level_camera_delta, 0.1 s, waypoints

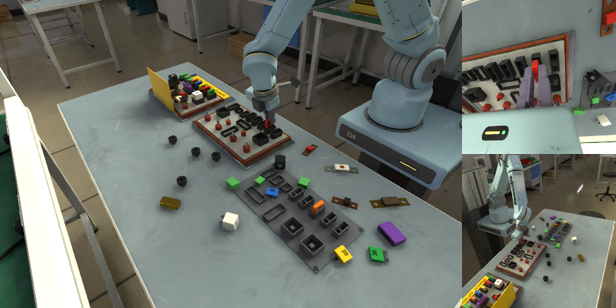R 92 464 694, 19 98 10, 59 -3 -81, 8. Base. Camera 533, -4 65 76, 100 6 0

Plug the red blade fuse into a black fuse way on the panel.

R500515500500500501492 B500500500
